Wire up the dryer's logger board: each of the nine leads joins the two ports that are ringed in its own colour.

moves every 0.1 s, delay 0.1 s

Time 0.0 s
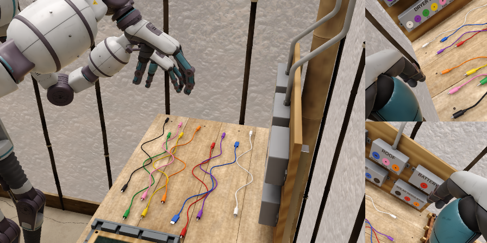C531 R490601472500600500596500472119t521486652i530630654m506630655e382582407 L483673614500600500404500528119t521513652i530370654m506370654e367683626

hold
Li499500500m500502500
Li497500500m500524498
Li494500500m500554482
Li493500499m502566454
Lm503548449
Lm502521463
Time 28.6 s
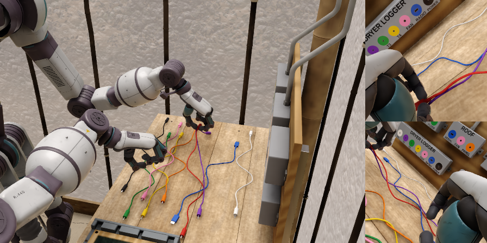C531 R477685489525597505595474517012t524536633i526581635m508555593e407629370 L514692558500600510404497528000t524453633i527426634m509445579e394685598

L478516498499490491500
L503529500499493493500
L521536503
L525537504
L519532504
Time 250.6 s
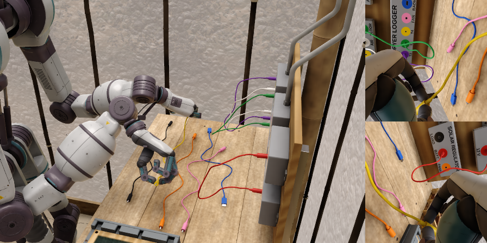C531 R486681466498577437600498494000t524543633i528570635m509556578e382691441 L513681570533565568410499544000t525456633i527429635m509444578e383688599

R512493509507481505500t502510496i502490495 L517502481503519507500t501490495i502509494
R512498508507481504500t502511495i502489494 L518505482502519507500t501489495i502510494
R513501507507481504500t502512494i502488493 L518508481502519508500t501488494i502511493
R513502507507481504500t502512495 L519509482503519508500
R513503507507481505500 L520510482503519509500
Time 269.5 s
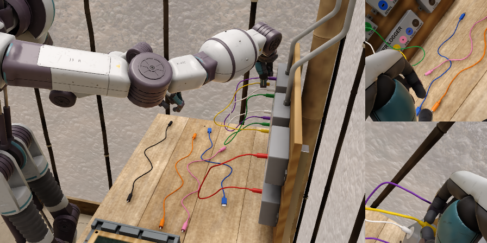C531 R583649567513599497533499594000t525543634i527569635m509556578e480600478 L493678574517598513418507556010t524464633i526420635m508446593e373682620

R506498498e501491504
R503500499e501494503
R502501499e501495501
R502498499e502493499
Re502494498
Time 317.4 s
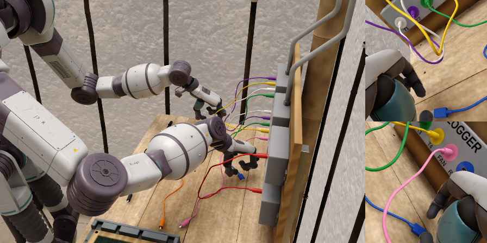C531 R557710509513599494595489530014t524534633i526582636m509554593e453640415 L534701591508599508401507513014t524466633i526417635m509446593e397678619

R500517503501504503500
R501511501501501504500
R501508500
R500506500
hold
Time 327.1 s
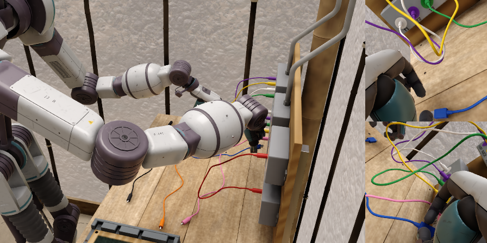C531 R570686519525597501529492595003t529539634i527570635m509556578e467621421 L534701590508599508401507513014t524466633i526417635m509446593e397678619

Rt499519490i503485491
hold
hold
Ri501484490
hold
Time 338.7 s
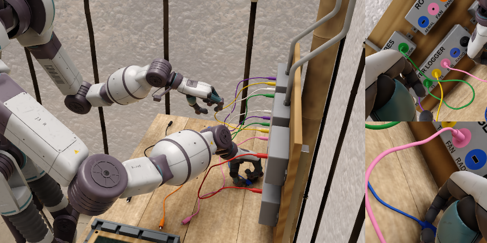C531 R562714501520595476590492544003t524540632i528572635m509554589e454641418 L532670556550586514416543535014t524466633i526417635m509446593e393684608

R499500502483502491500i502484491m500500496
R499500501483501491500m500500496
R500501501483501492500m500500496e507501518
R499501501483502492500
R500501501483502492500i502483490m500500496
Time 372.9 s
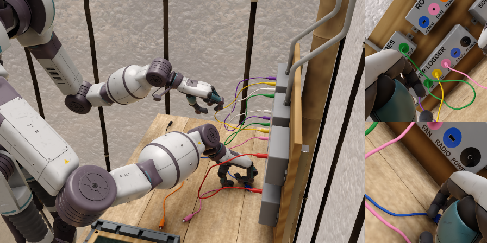C531 R552713497509599491599492513015t524534633i525585635m508554593e447644411 L532670556550586514417543535014t524466633i526417635m509446593e394684608

hold
R500498500i500498500
R500493498i500498500
R500486493
R501478486
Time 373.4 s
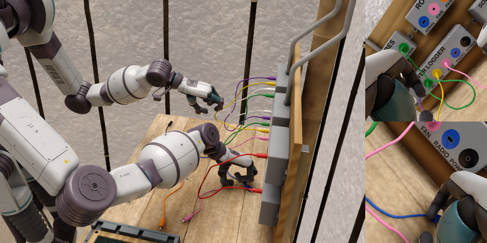C531 R552710497509599491599492513014t524534633i526583635m508554593e447643410 L532670556550586514417543535014t524466633i526417635m509446593e394684608

R501477483
R501481485
R501490491
hold
R501499499499501500500
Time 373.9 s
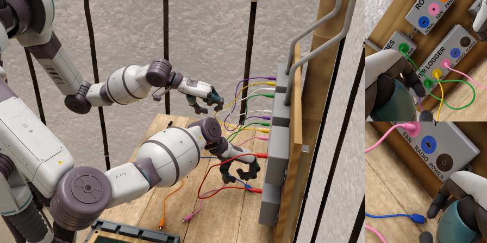C531 R553703491509599491599492513014t524534633i526583635m508554593e446640405 L532670556550586514416543535014t524466633i526417635m509446593e393684608

R500500500
hold
R501500500500499500500
R504504502499496498500
R508509503499492496500e501498499
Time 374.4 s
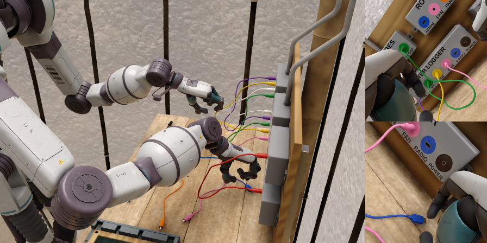C531 R553703491510599490599492514014t524534633i526583635m508554593e447640405 L532670556550586514417543535014t524466633i526417635m509446593e394683608

R511514505498488493500e500499499
R513515505498486492500
R513516506499487494500
R512517504500489498500
R509516503502493505500
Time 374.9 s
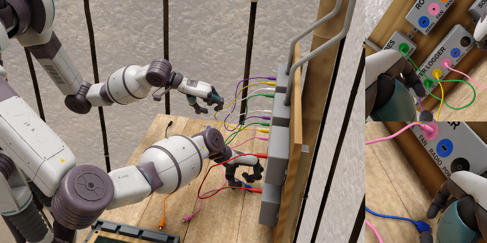C531 R560710493521597491593484534014t524534633i526583635m508554593e448639406 L532670556549586514416543535014t524466633i526417635m509446593e394684608

R505514501504497510500
R502510501503500510500
R500507500502500506500
hold
R499505499
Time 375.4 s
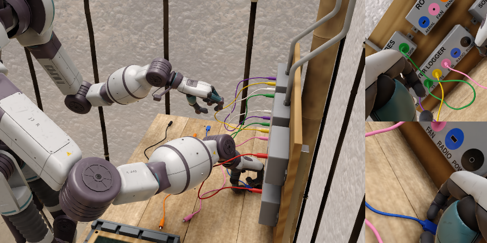C531 R561714494509599495593493536013t523535632i526583635m508554593e451637409 L532670556550586514417543535014t524466633i526417635m509446593e393683608

Rt501499501
hold
Rt501498501
Rt501502501i501496500
R500503499t501503501i501495500
hold
Ri500495500
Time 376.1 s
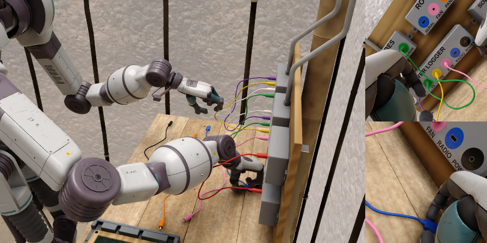C531 R560714494509599495593493536010t524537632i527578635m508554593e451637408 L532670556549586514416543535014t524466633i526417635m509446593e393684608

Rt500502501i500495501
R500502500t500502501
Rt500503500i500495500
Rt501504500i501495500
R499502500496501498500t500499500i500499500
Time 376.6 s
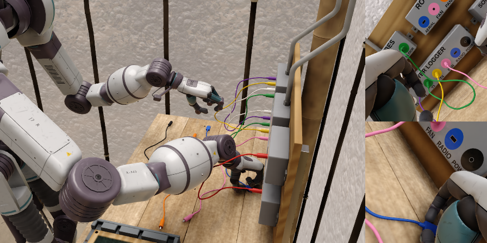C531 R561714494509599495593493536005t524539633i527573636m508554593e451637408 L532670556549586514416543535014t524466633i526417635m509446593e394684608

R499500500489501495500t501506498i501494497m500500498
R499500501484501493500t501513494i502488493m501499496e506500510
R499499501482501492500t502517492i503484491
R500499501482502492500m500500496
R499500501482502492500t502517492i503483490m500500496
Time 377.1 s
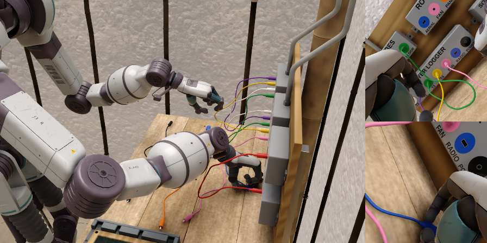C531 R561714493519594472593492536003t524540633i527572635m509554589e453637413 L532670556550586514417543535014t524466633i526417635m509446593e394684608

R500499501482502492500i504483491m500500496
R499500502482502493500m500500496
R498503502482502493500m500500496
R498504502482501494500t506517492m500500496e508502521
R498502501485501492500e506501516
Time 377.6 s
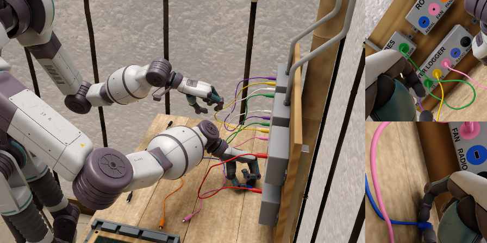C531 R561711493529579446593491536000t521541633i538569634m509554582e457639422 L532670556550586514416543535014t524466633i526417635m509446593e393683608

R498499500490501490500t507518491m500501497
R495493499497500487500
R489485501503498486500t508518490i492486491m500502498
R485480502508497490500
R484480502511496497500
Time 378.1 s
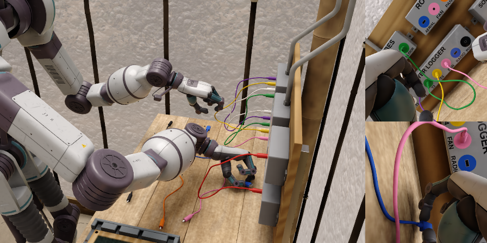C531 R558706493544570444589474537002t522541633i534571636m509556579e454641419 L532670556550586514417543535014t524466633i526417635m509446593e394683608

R489485501509497502500t508517490
R495494501505498502500
hold
R500502501
hold
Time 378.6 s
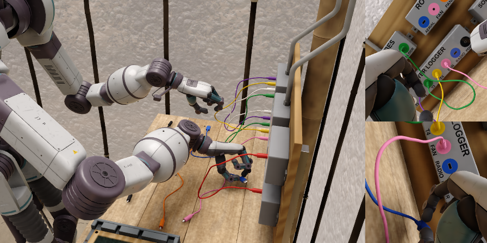C531 R555703494545575451588472538002t526541634i533571636m509556578e452640414 L532670556549586514416543535014t524466633i526417635m509446593e394683608

hold
hold
R499502499
R499503499
hold
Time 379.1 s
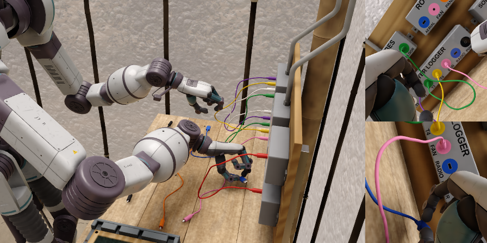C531 R555703494545575451588472538002t526541634i533571636m509556578e451640413 L532670556550586514417543535014t524466633i526417635m509446593e394683608

hold
Rt506518490i498483489
hold
Ri499484490
Rt503520490i503484492
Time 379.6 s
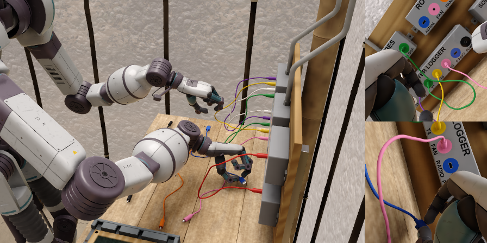C531 R555703494545575451588472538000t530548630i529563631m509556578e451640413 L532670556550586514417543535014t524466633i526417635m509446593e394683608

R502500500502500502500t496512495i501490496e503495499
R505499499503500504500t494495504i498505505m500498507
R510505497505499508500t494499503i499502504m500498514
R513517497507499513500t496502502
R511518497507500512500t498505500
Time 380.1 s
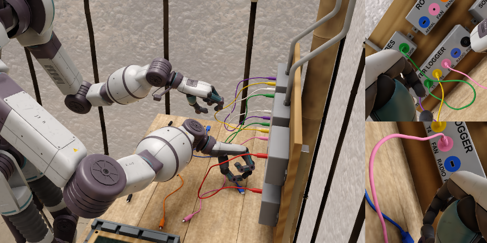C531 R558706493537582456591479537000t525547633i528566635m509554591e453638413 L532670556550586514416543535014t524466633i526417635m509446593e393683608

R506508499t500503499i500497499
Rt501507496i501492496m500500497
Rt500502498i500496498m500499496
R499500500t500500499i500499499m500500497
Rt500495500i499506500m500500501
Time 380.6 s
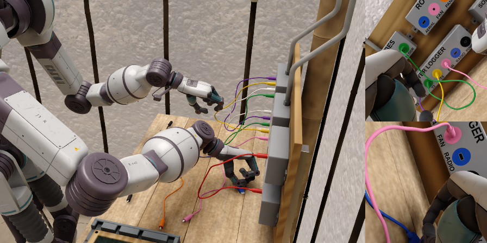C531 R559708493532586459592483536000t524548633i528565635m509554589e453637414 L532670556550586514417543535014t524466633i526417635m509446593e393683608

Rt500489500i498514500m500500503
Rt500486501i498517500m500500503
Rm500501502
Rt500495500
Ri500501500
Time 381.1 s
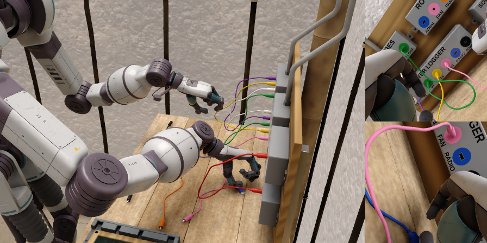C531 R559708493532586459592483536014t524534633i526582635m509555592e453637414 L532670556550586514417543535014t524466633i526417635m509446593e393683608

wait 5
R500498500500500499500
R500494498499500497500
R499488497499499495500
R495483497499499494500
R493483498499500495500
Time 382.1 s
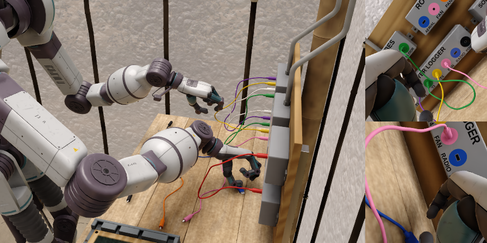C531 R559705493536584459591479537014t524534633i526582635m509555592e452637411 L532670556550586514417543535014t524466633i526417635m509446593e393683608

R495490499
R498497500499500499500
hold
hold
hold
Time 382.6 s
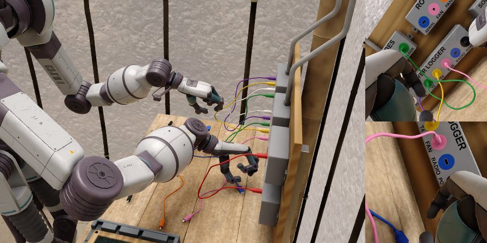C531 R557702492539582458590476537014t524534633i526582635m509555592e452637410 L532670556549586514416543535014t524466633i526417635m509446593e393683608

hold
R499498498503500502500
R499497496506501503500
R497494492510501506500e496493485
R495494490514501508500e493491480
R495491489517501509500e491490476
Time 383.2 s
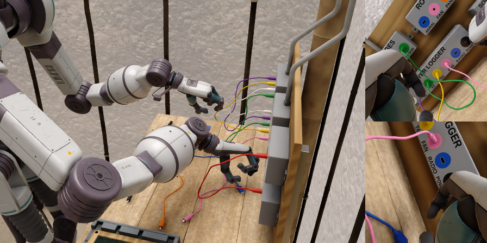C531 R556700491534587465591478534014t524534633i526582635m509555592e450635405 L532670556549586514416543535014t524466633i526417635m509446593e393683608

R495493489517502510500
R495500490516501510500
R497506491514501508500
R499511494509501505500
R501513497
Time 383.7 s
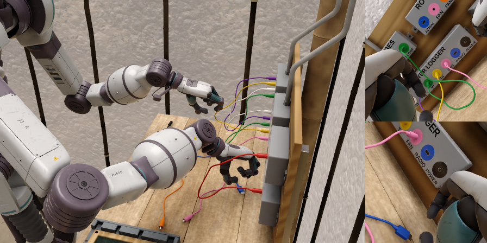C531 R553700487520597490595483526014t524534633i526582635m509555592e445633397 L532670556550586514417543535014t524466633i526417635m509446593e393683608

R501509500501500501500
hold
hold
hold
hold
R500506504
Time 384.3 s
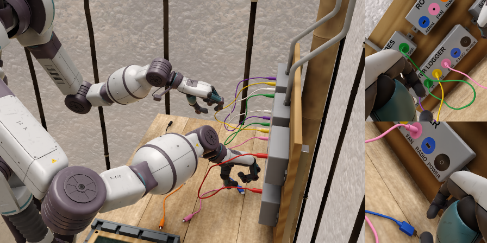C531 R554703487519598491595484526014t524534633i526582635m509555592e445634397 L532670556550586514417543535014t524466633i526417635m509446593e393683608

R501512510501500501500
R501519514501500503500
R502520514501500504500e507506515
R501519510501500505500e507503513
R501517504502500505500e505501509
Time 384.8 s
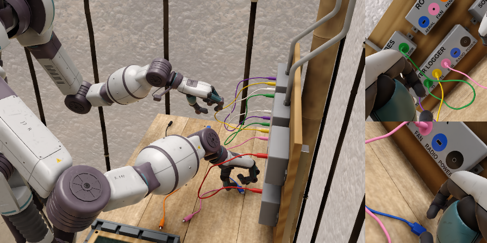C531 R554711492514599493596488526014t524534633i526582635m509555592e447637403 L532670556549586514416543535014t524466633i526417635m509446593e393683608

R501512501502500504500
R500509500501500503500
R499506500
hold
hold
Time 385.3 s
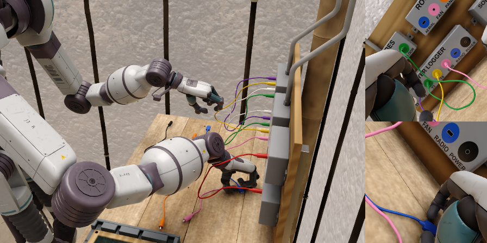C531 R554714493509599495596493525013t523535632i526582635m509555592e448637405 L532670556550586514417543535014t524466633i526417635m509446593e393683608

Rt502498502
hold
Rt501502502i500497501
R500503500t501504501i500496500
Ri500495500
Ri501495500
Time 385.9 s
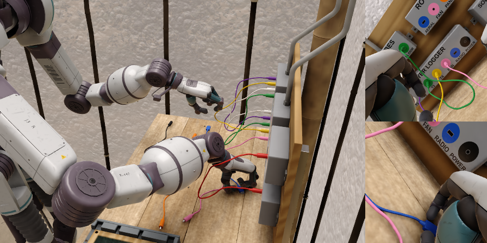C531 R554714493509599495596493525009t523537632i526579635m509555592e448637405 L532670556549586514416543535014t524466633i526417635m509446593e393683608

R501503499i501495500
Ri501495500
R500502499t500502501i500496501
Rt501499501i500500501
R500502499496501499500t501504498i501495497m500500499
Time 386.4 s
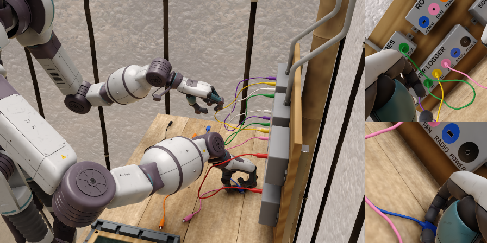C531 R554714493509599495596493525005t524539633i527573636m509555592e448637405 L532670556550586514416543535014t524466633i526417635m509446593e393683608

R499501500489501497500t502511495i502489494m500499496
R499499501484501495500t502516492i503485491
R500498502482501494500t502515493i503486492m500500496
R500499501482502495500t502517493i503484492m500500496
R500499501482502495500m500500496e513498520
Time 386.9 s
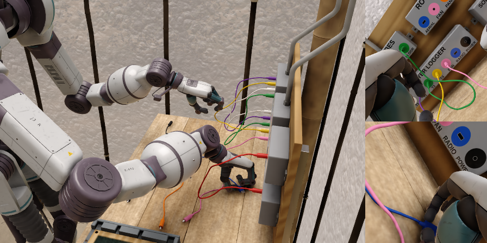C531 R554714492515595471596492525002t524541632i531572635m509554587e452638411 L532670556550586514417543535014t524466633i526417635m509446593e394683608

R499500501481502495500m500500496
R499501501481501495500t503517492m500500496
R498502502481501495500
R499503501482502496500m500500496
R499501500485502496500
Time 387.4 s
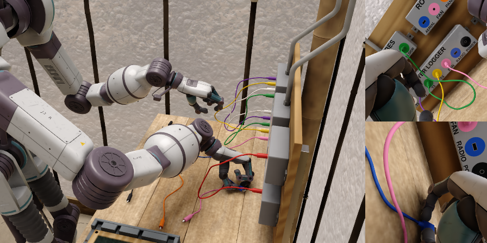C531 R554712492522580444596491525001t523541633i535571635m509554581e457638422 L532670556550586514416543535014t524466633i526417635m509446593e393683608

R499497499491501495500
R498491498498500495500t505517491i496485491m500502499e501497496
R497483499505499495500e497494484
R496479500510498497500e494493477
R494481499513498501500e492494474
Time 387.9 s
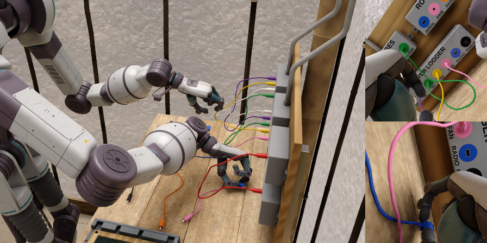C531 R553706492528578444595484525001t523541633i539569634m509556579e457636419 L532669556550586514417543535014t524466633i526417635m509446593e394683608

R495487500511498502500t507518491i492485491e493495479
R498493500506499502500
hold
Ri502485491
hold
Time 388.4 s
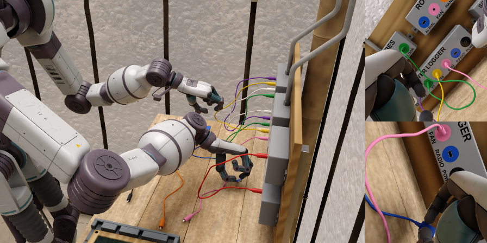C531 R552703492527584452595484525003t528540634i529571636m509556579e455635414 L532670556549586514416543535014t524466633i526417635m509446593e393683608

hold
R500500500i497483489
hold
R500500500502500500500
R501497500504499502500i501484490
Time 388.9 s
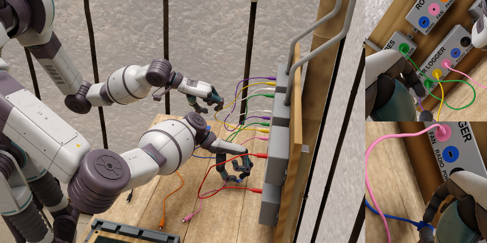C531 R552703492527584453595483525003t527541634i529572636m509556579e455635414 L532670556550586514417543535014t524466633i526417635m509446593e394683608

R502497499508499504500
R503499498513498507500i498483489
R502505497516498508500i491483487
R503506497518498509500
R504509498518498509500e492498485
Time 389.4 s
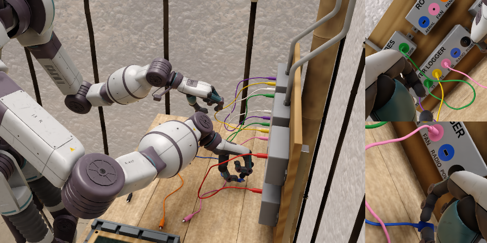C531 R553704492518594472596489525002t525542633i531572636m509556579e452634408 L532670556550586514417543535014t524466633i526417635m509446593e393683608

R504513498518498509500t506517490i500483489e493499487
R503518499514498507500i501484490e493502492
R502522498509499504500e494507498
R501519500t500518490i503486491e496507502
R500514500
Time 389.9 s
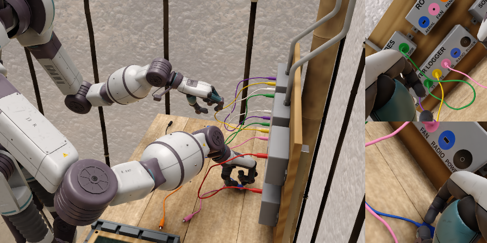C531 R554712493509599492596493525003t531541633i527572636m509556579e449636405 L532670556550586514417543535014t524466633i526417635m509446593e394683608

R499508500
hold
Rt499517492i503484491
hold
hold
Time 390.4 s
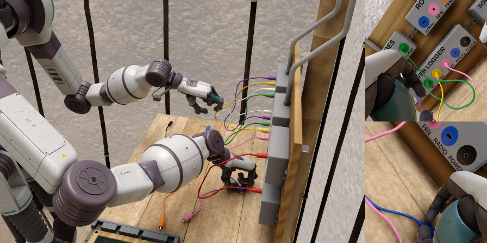C531 R554713493510599493596492525003t530541633i527573636m509556579e449636405 L532670556549586514416543535014t524466633i526417635m509446593e393683608

Rt499512494i503488494
Rt500504498i501496498
Rt500499500i500501500
hold
Rt500499500i499501501
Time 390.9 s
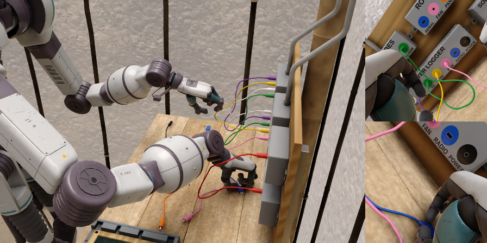C531 R554713493510599493596493525004t530541633i527574635m509556579e449636405 L532670556549586514416543535014t524466633i526417635m509446593e393684608

Rt500498500i499501501
Rt500496500i499503500
Rt498492501i499509500m500499504
Rt496493500i499509499m500498508
Rt495495501i500505500m500498509
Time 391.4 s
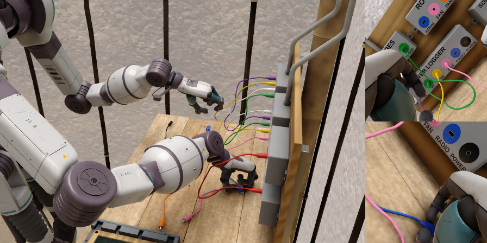C531 R554714493510599492596493525014t528534633i526582635m509555583e449637405 L532670556550586514417543535014t524466633i526417635m509446593e394683608

Rt495498501i500501500m500500509
Rt497501500i500499500
Rt498501500m500500504
hold
R500500500t500501500
R500497500
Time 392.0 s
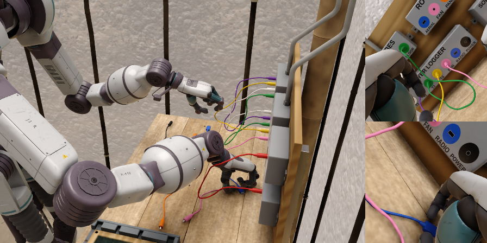C531 R554714493510599492596493525015t524533633i526582635m509554592e449637405 L532670556550586514417543535014t524466633i526417635m509446593e394683608

R501491498
R502482492
R504476486
R504477485
R503483488
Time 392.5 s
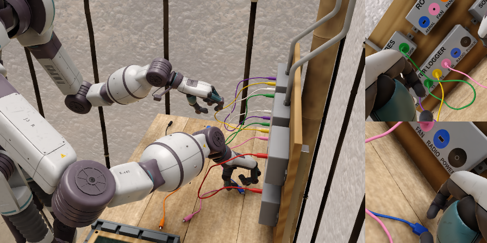C531 R555706489510599492596492525014t524534633i526582635m509554593e449633401 L532670556550586514417543535014t524466633i526417635m509446593e394683608

R501492493
hold
hold
hold
hold
